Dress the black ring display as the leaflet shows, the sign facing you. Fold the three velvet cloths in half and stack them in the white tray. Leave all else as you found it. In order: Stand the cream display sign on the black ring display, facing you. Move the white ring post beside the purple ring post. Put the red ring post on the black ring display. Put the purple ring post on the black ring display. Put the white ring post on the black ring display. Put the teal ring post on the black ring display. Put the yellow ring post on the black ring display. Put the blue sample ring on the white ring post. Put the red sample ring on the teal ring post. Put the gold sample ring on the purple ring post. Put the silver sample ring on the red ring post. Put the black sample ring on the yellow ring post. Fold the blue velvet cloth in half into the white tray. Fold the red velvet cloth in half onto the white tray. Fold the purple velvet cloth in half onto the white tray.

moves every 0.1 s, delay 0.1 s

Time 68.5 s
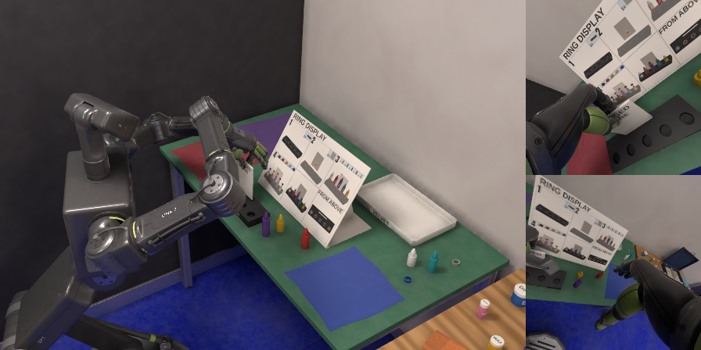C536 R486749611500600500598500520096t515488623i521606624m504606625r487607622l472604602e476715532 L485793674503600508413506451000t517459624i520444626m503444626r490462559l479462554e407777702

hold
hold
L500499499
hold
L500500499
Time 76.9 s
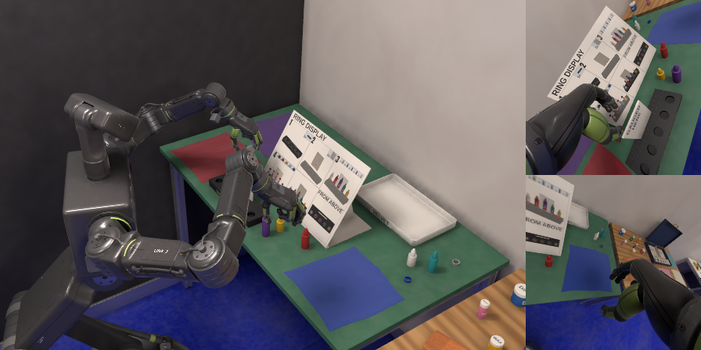C536 R514761560500600500600500499055t515512624i524582626m506582625r490540566l479539560e472728486 L486780678500600500401500511036t514478624i521428625m504427625r490462559l479462554e401770706

R503509450499504500500 L499498502499515500500
R501508449500504500500 L499498502500515500500
R501508450500505500500 L500499502500515500500
R501508450500505500500 L500499502500515500500
R501509450499505500500 L500498503500515499500
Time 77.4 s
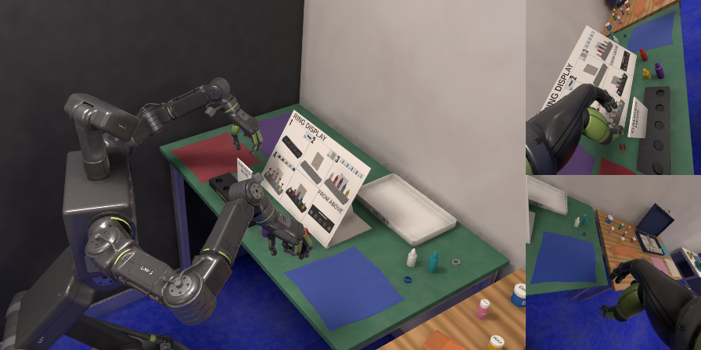C536 R517766533500600501600500491055t515512624i524582626m506582625r490540566l479539560e460736467 L486780680500600500408500538036t514478624i521428625m504427625r490462559l479462554e402771706

R500508451499504500500 L499498503500515499500
R500508451500504500500 L499498503500515500500
R501508451500505500500 L499498502500515500500
R501508450500505500500 L499499502500515500500
R501508450500505500500 L500499503500515500500
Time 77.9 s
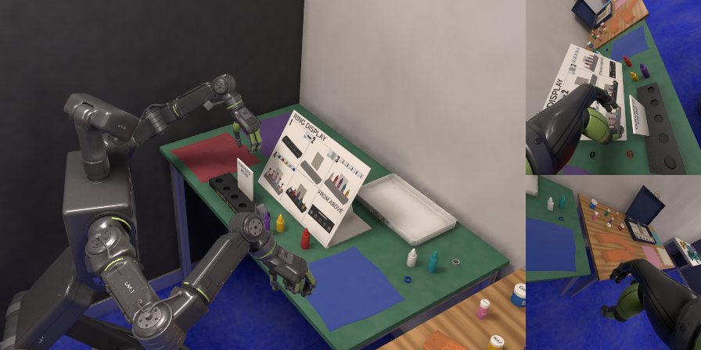C536 R517771507500600500598500482055t515512624i524582626m506582625r490540566l479539560e446744454 L486779681500600500422501563036t514478624i521428625m504427625r490462559l479462554e406771704

R500508450500505499500 L500498503500515500500
R500507457499504499500 L499498502500513500500
R500505466499503500500 L499498502500511500500
R500503479 L499499502500507501500
R499501491
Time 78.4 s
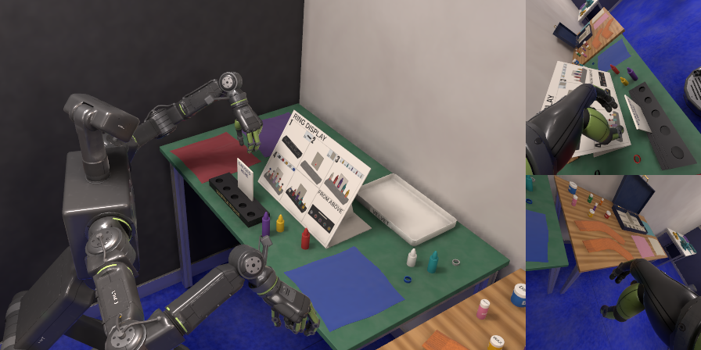C536 R518776483500600500597500475055t515512624i524582626m506582625r490540566l479539560e433750448 L486779683501600500440501580036t514478624i521428625m504427625r490462559l479462554e412771702

hold
hold
hold
hold
hold
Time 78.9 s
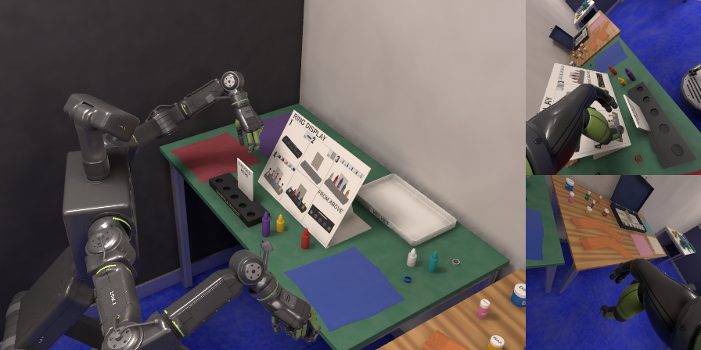C536 R518776480500600500597500475055t515512624i524582626m506582625r490540566l479539560e432750448 L486779683500600500442500582036t514478624i521428625m504427625r490462559l479462554e413771702

R498498501 L499500501
hold
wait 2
B501500503
B502498511
L499499500 B505496523
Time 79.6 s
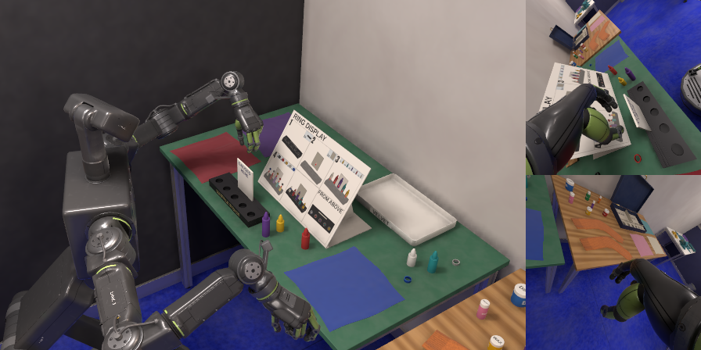C536 R518776481500600500597500475055t515512624i524582626m506582625r490540566l479539560e432750448 L486779683500600500442500582036t514478624i521428625m504427625r490462559l479462554e412771702

B508494535
B511492545
B513490555
B515489563
B516489570
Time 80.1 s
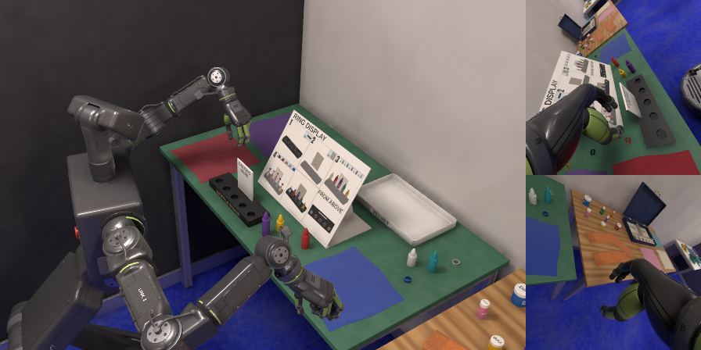C536 R535776498500600500599500489055t515512624i524582626m506582625r490540566l479539560e455750453 L475779694500600500431500573036t514478624i521428625m504427625r490462559l479462554e400771702

B517488575
B518487578
B518487579
B518488577
B518488574
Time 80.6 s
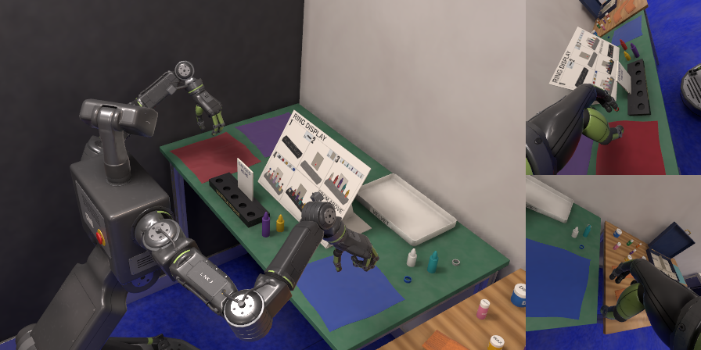C536 R561776538500600500599500516055t515512624i524582626m506582625r490540566l479539560e496750473 L449779710500600499414500551036t514478624i521428625m504427625r490462559l479462554e375771698

B516488569
B514490562
B512491553
B510492544
B508494533
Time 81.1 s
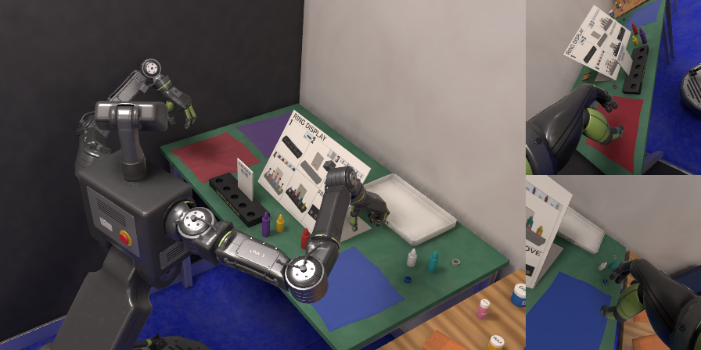C536 R574776579500600499592500540055t515512624i524582626m506582625r490540566l479539560e527750500 L424779718500600499404500528036t514478624i521428625m504427625r490462559l479462554e354771688

B505497521
B502499510
hold
hold
hold
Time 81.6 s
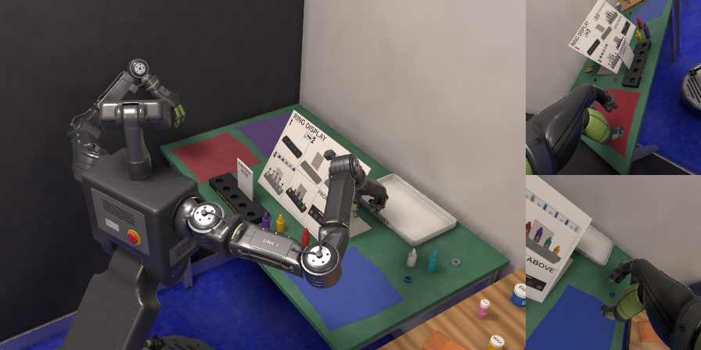C536 R576776591500600499589500546055t515512624i524582626m506582625r490540566l479539560e535750509 L416779720500600499402500522036t514478624i521428625m504427625r490462559l479462554e349771684

hold
hold
hold
hold
R506502499500502500500t500503500i500496500m500496500
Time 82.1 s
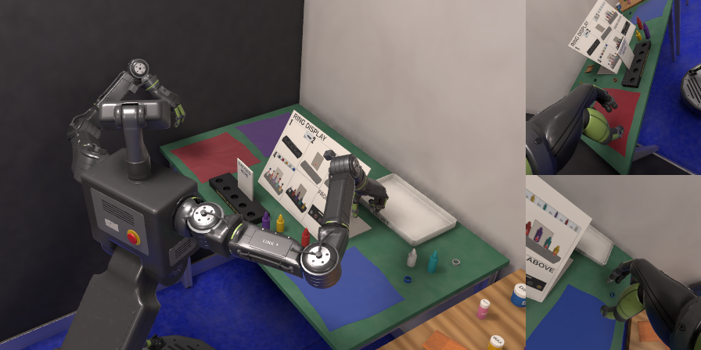C536 R576776591500600500589500546055t515512624i524582626m506582625r490540566l479539560e535750509 L416779720500600499402500522036t514478624i521428625m504427625r490462559l479462554e349771684

R516506498500504500500t500508500m500497500r500500499l500500499
R526511499500505500500t500503500m500497500
R533514499500507500500t500510499i499495499m500495499r500500498l500500499
R535515498501508500500t500498500i500500499m500499500r500500501l500500501
R536515498501508499500i500501500r500500501l500500501
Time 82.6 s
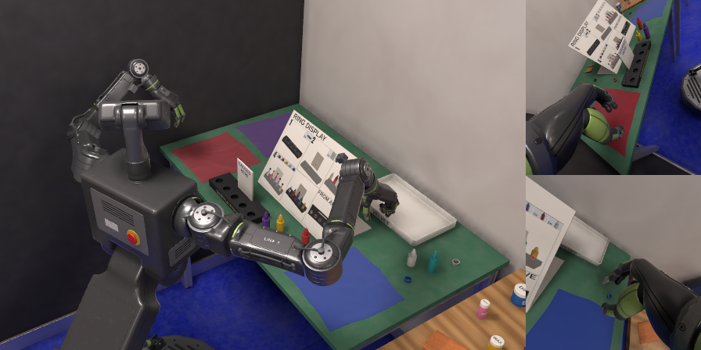C536 R586781591499600499592501539044t515518624i524577625m506578625r490540565l479539559e536750512 L416779720500600499402500522036t514478624i521428625m504427625r490462559l479462554e349771684

R535516498500508499500
R533519499500508499500t500498500
R529522501
R526526503501503499500
R522529505
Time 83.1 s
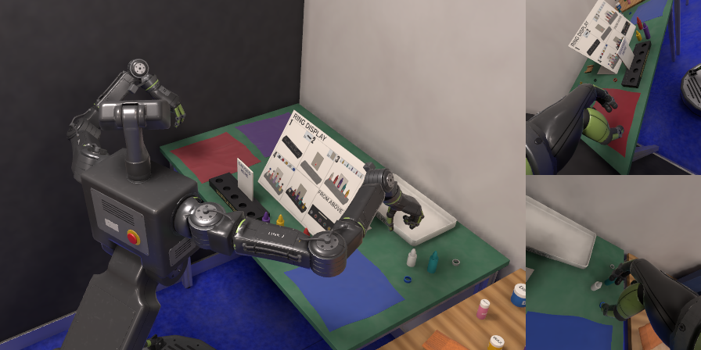C536 R605791591500600500596500527048t515515624i524578625m506578625r490540566l478539560e539751520 L416779720500600499402500522036t514478624i521428625m504427625r490462559l479462554e349771684

R519531505
R514526505
R510518504
R505509502
hold
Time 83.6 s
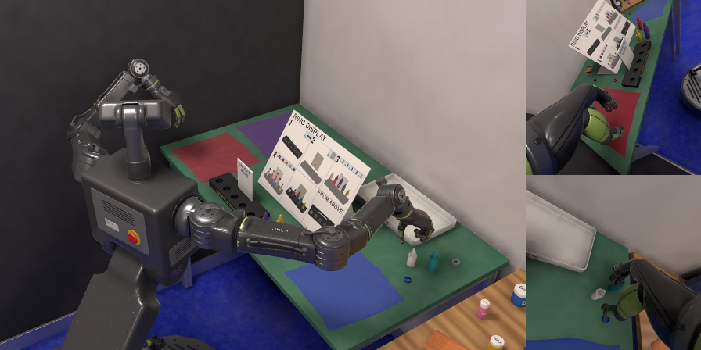C536 R615806593500600500597500526048t515515624i524578625m506578625r490540566l478539560e542753527 L416779720500600499402500522036t514478624i521428625m504427625r490462559l479462554e349771684

R499498499500500500500
hold
hold
R500504499
R501509499
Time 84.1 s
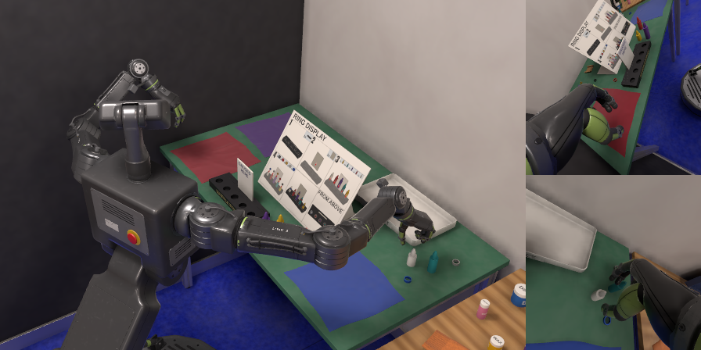C536 R615807593500600500597500526048t515515624i524578625m506578625r490540566l478539560e542753528 L416779719500600499402500522036t514478624i521428625m504427625r490462559l479462554e349771684

R503515499
R503518499
R502518499e502502505
R501518499e500501503
R500516499
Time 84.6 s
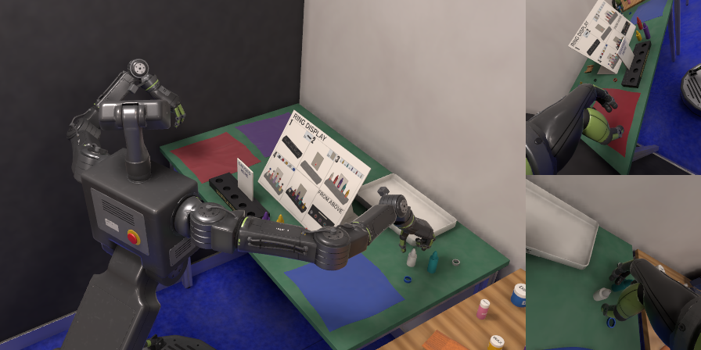C536 R617815593500600500597500526048t515515624i524578625m506578625r490540566l478539560e542755529 L416779720500600499402500522036t514478624i521428625m504427625r490462559l479462554e349771684

R499516499
R499512499
R499508500
R499504500
hold
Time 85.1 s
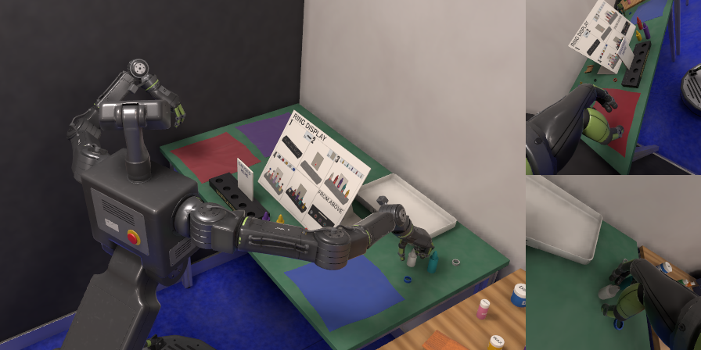C536 R617823593500600500597500526048t515515624i524578625m506578625r490540566l478539560e543757531 L416779719500600499402500522036t514478624i521428625m504427625r490462559l479462554e349771684

hold
hold
Rt500506500i500495500m500495500
hold
Ri500495500m500495500
Rt500504500i500495500m500495500
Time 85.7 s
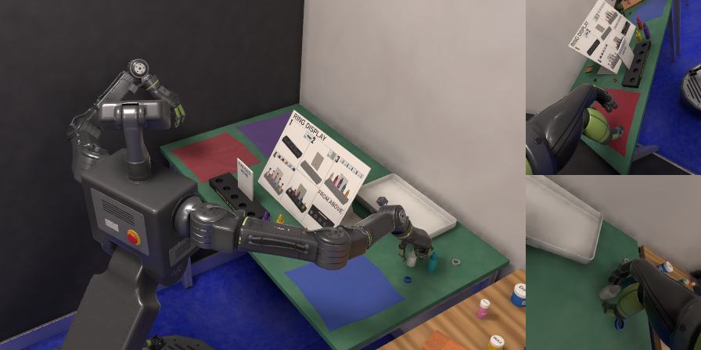C536 R617823593500600500597500526039t515520625i524574625m506573625r490540566l478539560e543757531 L416779719500600499402500522036t514478624i521428625m504427625r490462559l479462554e349771684

Rt500504500i500495500m500495500
Rt500504500i500495500m500495500
Rt500505500i500495500m500495500
Rt500505500i500495500m500495500
Rt500505500i500495500m500495500
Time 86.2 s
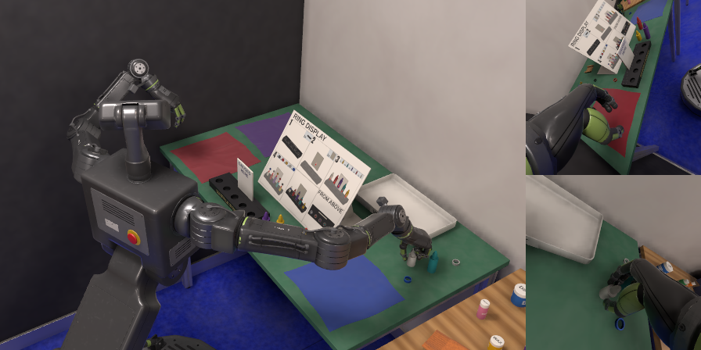C536 R617823593500600500597500526025t515526625i524566625m506566625r490540566l478539560e543757531 L416779719500600499402500522036t514478624i521428625m504427625r490462559l479462554e349771684

Rt500505500i500495500m500495500
Rt500502500i500499500m500499500
Rt500506498i499498499m500498499r500500499l501500499
Rt501511496i499496498m500496497r500500497l501500497
hold
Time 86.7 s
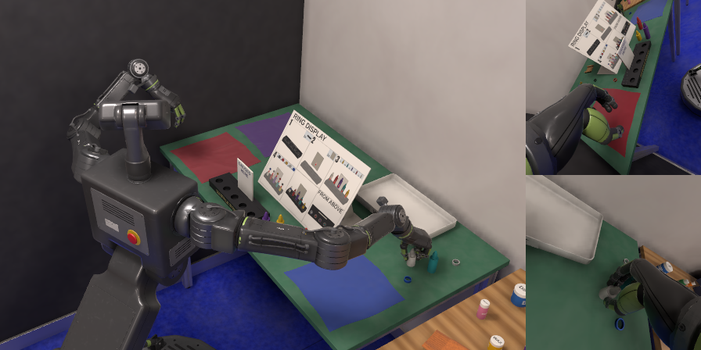C536 R617823593500600500597500526020t515528625i524564626m506563626r490540566l479539559e543757531 L416779719500600499402500522036t514478624i521428625m504427625r490462559l479462554e349771684

Rt501510497i499494498m500495498r500500497l501500497
Rr500500497l501500497
Rr500500497
Rr500500497l500500498
Rr500500497l500500498
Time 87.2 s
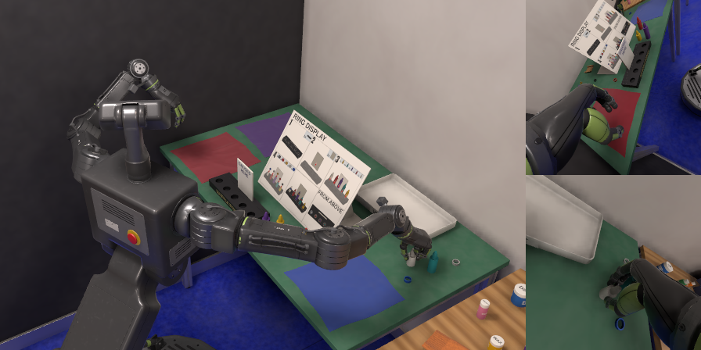C536 R617823593500600500597500526019t515529624i523564625m506563625r490540561l480539555e543757531 L416779719500600499402500522036t514478624i521428625m504427625r490462559l479462554e349771684

R499495499
R499491499r500501498l500501498
R499485500
R499480500
R496475499t500510498r499501499l500501499
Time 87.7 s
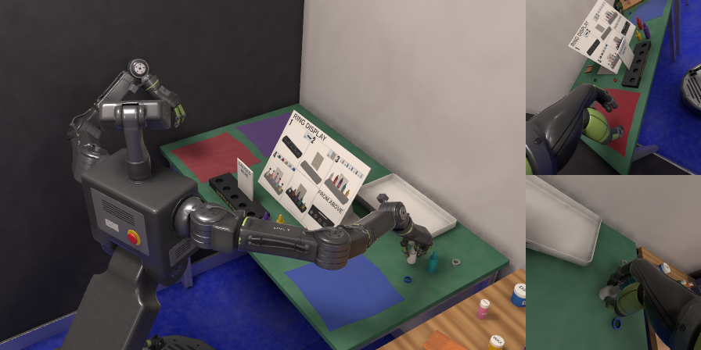C536 R617819593500600500597500526019t515529624i523564625m506563625r491540558l479540552e543756530 L416779719500600499402500522036t514478624i521428625m504427625r490462559l479462554e349771684

R490472499500499500500
R481468500500497500500
R473464501500495500500t501510498r500501499l500501499
R469462501500494500500
R466463501500494500500
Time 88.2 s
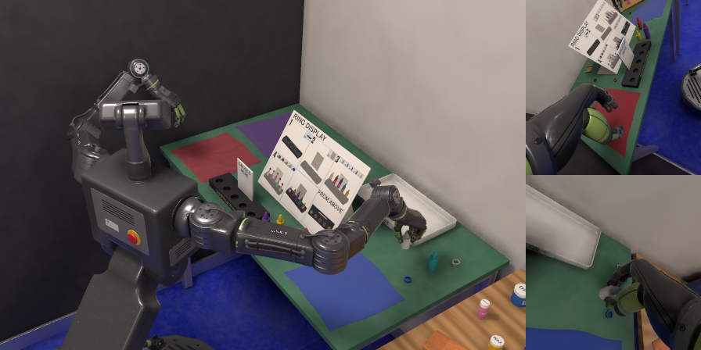C536 R608803593500600500595499531019t515529624i523564625m506563625r490542556l478542551e541753523 L416779719500600499402500522036t514478624i521428625m504427625r490462559l479462554e349771684

R463467502499494500500
R459475504499494501500
R456483506500493501500
R452491508500493501500
R450495509500494501500
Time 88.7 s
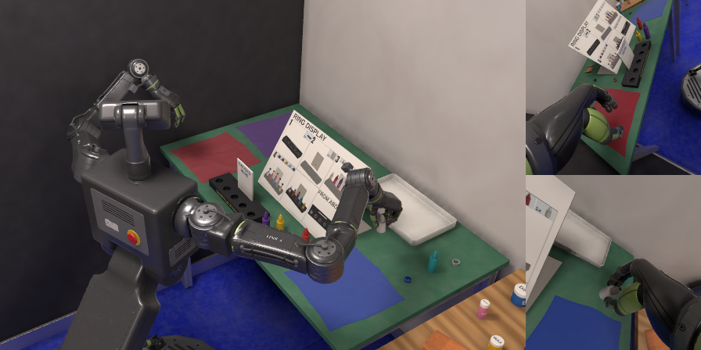C536 R587790595501600500591499542019t515529624i523564625m506563625r490542556l478542551e537751514 L416779720500600499402500522036t514478624i521428625m504427625r490462559l479462554e349771684

R449497509500494501500
R450497509500493500500
R450498509500493500500
R450498509500493501500
R450497510500494501500
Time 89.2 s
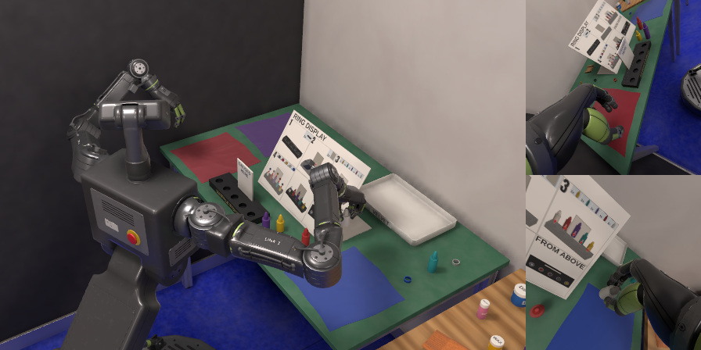C536 R561789601501600500585499552019t515529624i523564625m506563625r490542556l478542551e536752511 L416779720500600499402500522036t514478624i521428625m504427625r490462559l479462554e349771684

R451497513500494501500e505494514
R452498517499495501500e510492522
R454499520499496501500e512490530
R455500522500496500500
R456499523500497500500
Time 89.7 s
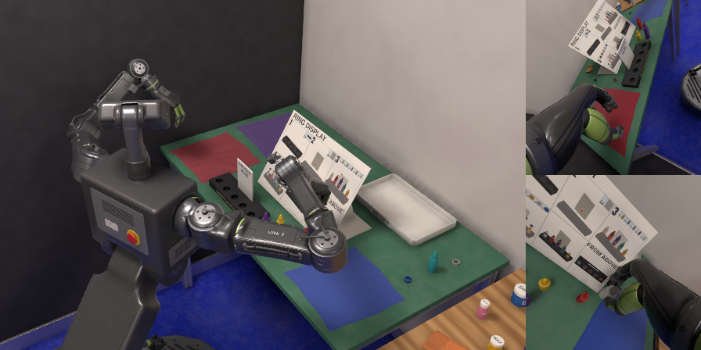C536 R535788610500600500580500560019t515529624i523564625m506563625r490542556l478542551e540749520 L416779720500600499402500522036t514478624i521428625m504427625r490462559l479462554e349771684

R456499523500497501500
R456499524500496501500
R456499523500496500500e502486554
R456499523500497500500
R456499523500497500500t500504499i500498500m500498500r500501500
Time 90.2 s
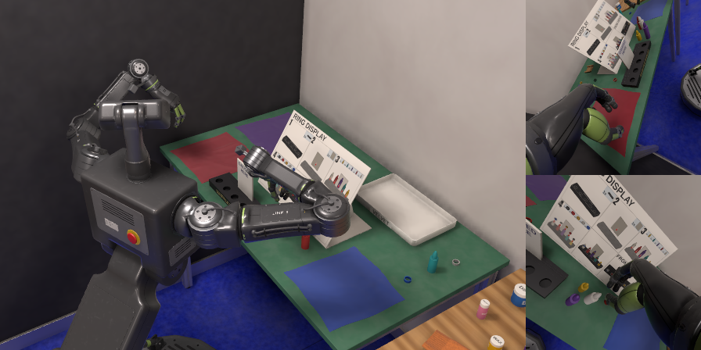C536 R512788623501600500576500565007t516537623i523559624m506559624r490542556l478542551e544743546 L416779720500600499402500522036t514478624i521428625m504427625r490462559l479462554e349771684

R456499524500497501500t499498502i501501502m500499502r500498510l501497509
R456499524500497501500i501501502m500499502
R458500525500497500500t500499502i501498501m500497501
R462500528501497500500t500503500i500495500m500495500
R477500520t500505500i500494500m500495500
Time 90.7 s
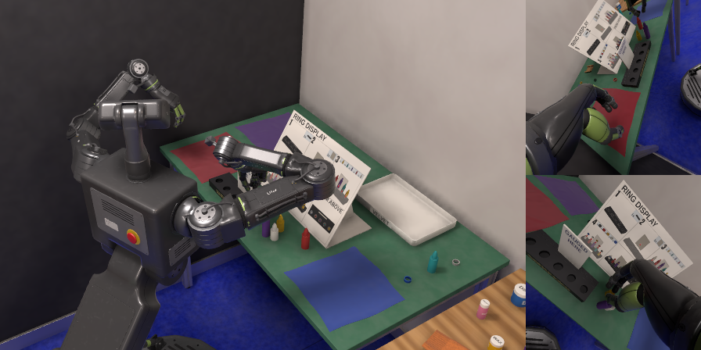C536 R489788637501600500573500569005t515537624i524558626m506556625r490540566l479539559e537738577 L416779720500600499402500522036t514478624i521428625m504427625r490462559l479462554e349771684

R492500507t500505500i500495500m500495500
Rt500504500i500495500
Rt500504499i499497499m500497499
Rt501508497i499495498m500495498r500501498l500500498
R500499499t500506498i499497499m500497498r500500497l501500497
